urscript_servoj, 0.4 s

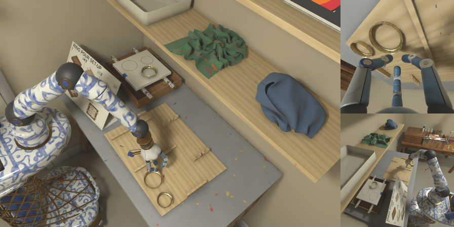R joints 38 42 -12 95 3 23 -73, 439 -448 75, 16 -33 -93, 91 42 0, 24, tips 0 -20 147, 17 10 147, -18 10 146. Torso joints 581. Base. Camera 52 -883 1185, 44 45 -78, 77 -63 8
servoj([0.6681, 0.7328, -0.2083, 1.6641, 0.0473, 0.3963, -1.2725])
rq_move(212)
set_thumb([0.000, -0.020, 0.147])
set_index([0.017, 0.010, 0.147])
set_middle([-0.018, 0.010, 0.146])
set_torso([0.581])
set_base([0.000, 0.000, 0.0000])

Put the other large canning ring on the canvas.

servoj([0.6638, 0.7549, -0.2175, 1.6530, 0.0443, 0.3841, -1.2627])
rq_move(213)
set_index([0.017, 0.010, 0.146])
